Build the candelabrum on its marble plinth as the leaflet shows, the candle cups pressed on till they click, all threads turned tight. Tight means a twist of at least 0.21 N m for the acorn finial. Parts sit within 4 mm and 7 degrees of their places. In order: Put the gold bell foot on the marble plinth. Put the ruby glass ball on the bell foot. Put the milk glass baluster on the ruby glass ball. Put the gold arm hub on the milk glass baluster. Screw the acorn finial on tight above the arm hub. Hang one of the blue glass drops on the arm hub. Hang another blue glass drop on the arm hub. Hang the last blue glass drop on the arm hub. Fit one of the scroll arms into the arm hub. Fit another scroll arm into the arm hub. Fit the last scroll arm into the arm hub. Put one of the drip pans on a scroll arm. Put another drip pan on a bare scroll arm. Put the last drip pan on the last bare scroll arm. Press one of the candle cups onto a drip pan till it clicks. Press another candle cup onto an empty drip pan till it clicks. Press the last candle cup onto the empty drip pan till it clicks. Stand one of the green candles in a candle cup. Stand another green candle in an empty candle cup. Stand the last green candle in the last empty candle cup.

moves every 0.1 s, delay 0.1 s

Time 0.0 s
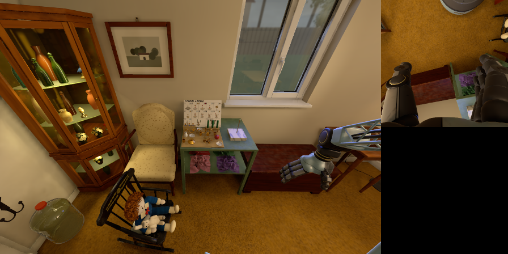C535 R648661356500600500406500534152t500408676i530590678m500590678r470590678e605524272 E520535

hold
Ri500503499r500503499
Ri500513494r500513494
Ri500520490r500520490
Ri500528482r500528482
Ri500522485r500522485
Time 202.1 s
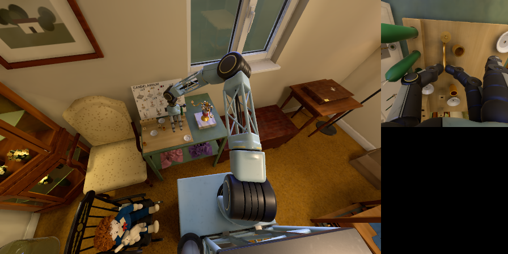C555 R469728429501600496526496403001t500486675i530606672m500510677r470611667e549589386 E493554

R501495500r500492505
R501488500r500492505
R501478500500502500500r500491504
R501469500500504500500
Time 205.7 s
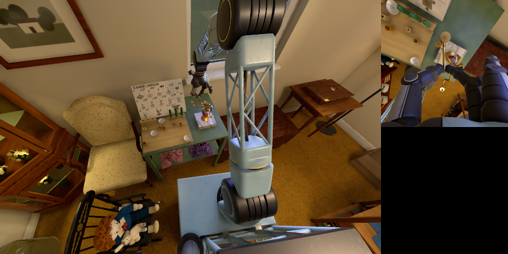C555 R517669440501600505582496557001t500486675i530602674m500511677r470595676e533532344 E493554

R521494505501542500500
R521495505500542500500
R522496505500542499500
R523498506501541499500
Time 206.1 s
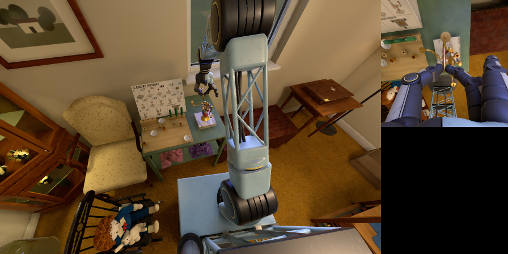C555 R526667442504600504600496501001t500486675i530602674m500511677r470595676e529532344 E493554

R525501507501541499500
R528506507501540499500
R527516507500535499500
R522526505500528499500
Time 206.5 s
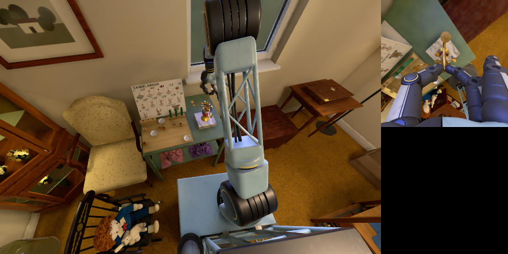C555 R536668445507600502585495447001t500486675i530602674m500511677r470595676e524535346 E493554

R515530503500519500500
R507526502501509500500
R503516501
R501508499
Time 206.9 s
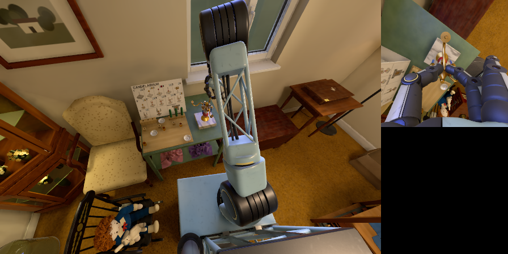C555 R542679446507600501571496429001t500486675i530602674m500511677r470595676e523541353 E493554

R500503499500500499500
R500501500
hold
R500500500
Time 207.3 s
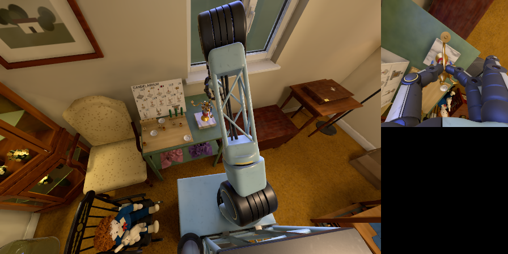C555 R542680446508600500570495429001t500486675i530602674m500511677r470595676e522542354 E493554

hold
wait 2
R499502500
R499504500
R499505500500500499500
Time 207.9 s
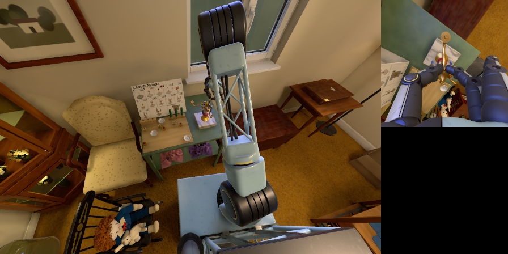C555 R542681446508600501571495429001t500486675i530602674m500511677r470595676e522543354 E493554

R500504500
R500504500
R500504500
R500505499
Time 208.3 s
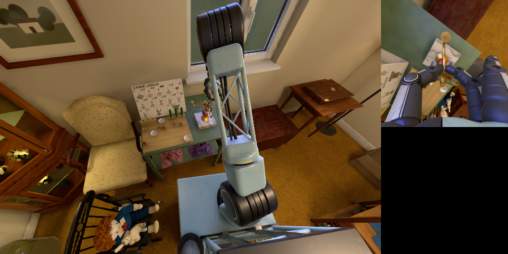C555 R542683446509600501571494429001t500486675i530602674m500511677r470595676e521544355 E493554

R500506499
hold
hold
hold
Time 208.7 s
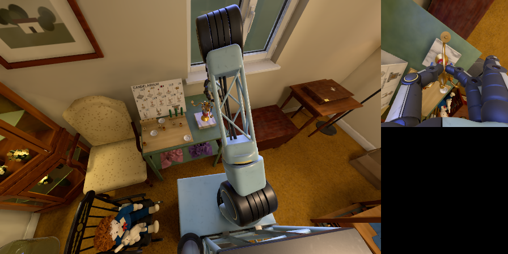C555 R541685446509600500571494429001t500486675i530602674m500511677r470595676e521545356 E493554

hold
R500504500
R500508500
R500510500
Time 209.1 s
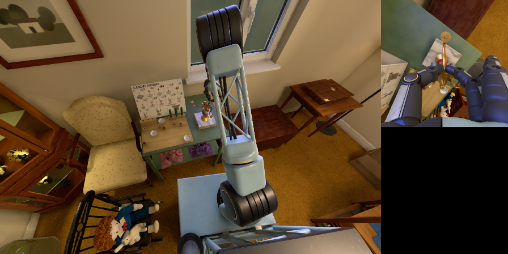C555 R541686446509600501571494429001t500486675i530602674m500511677r470595676e521545356 E493554

R500508500
R500505500
hold
hold
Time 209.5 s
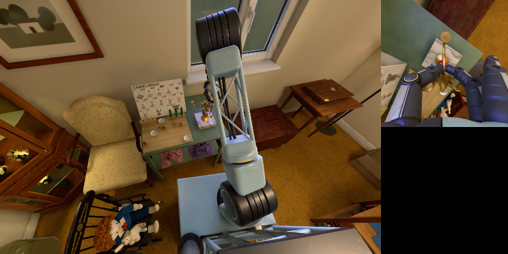C555 R541688446509600501571494429001t500486675i530602674m500511677r470595676e521546357 E493554

Rt500510496i500503498m500484493
Rt500499500i500501500m500499500
Rm500501500
Rt500499500
R500502499
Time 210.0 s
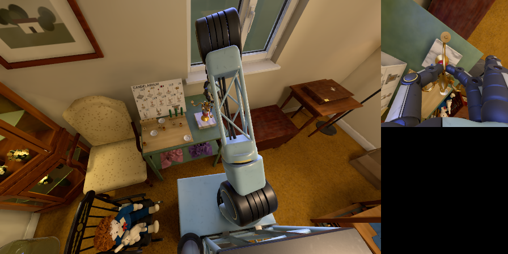C555 R541688446509600501571494429004t500484675i530602674m500512678r470595676e521546357 E493554

Rt500499500m500501500r500502499
Rt500497500i500503498m500504500r500505497
Rt500496500
Rr500504498
